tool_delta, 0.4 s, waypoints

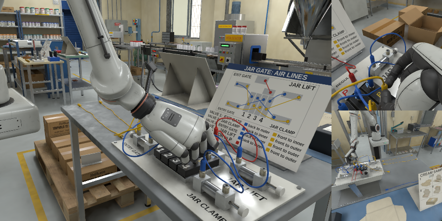R 88 307 642, 31 81 50, 84 1 -54, 0, tips 24 51 155, 26 79 157, 9 64 88, -15 62 79, -32 60 72. Base. Camera 390, 1 29 96, 100 -2 0

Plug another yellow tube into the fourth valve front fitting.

R501499501t502511494i502488494m500500500r500500500l501500500 B500500500
